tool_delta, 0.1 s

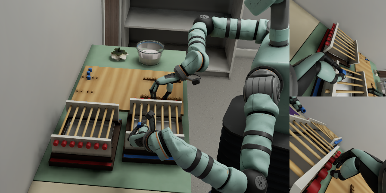R 89 802 1225, -23 96 -18, -97 -24 -2, 15, tips 13 26 105, 20 53 106, 6 53 105. L 16 750 978, 8 15 99, 77 -63 4, 4, tips 13 -26 104, 13 -49 106, 6 -38 53. Base. Camera 890, 2 54 84, 100 -4 0

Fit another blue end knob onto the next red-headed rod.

R500500500500500500501i500500500m500500500 L461507475495510496496t501487496i502513495m500500500 B500500500
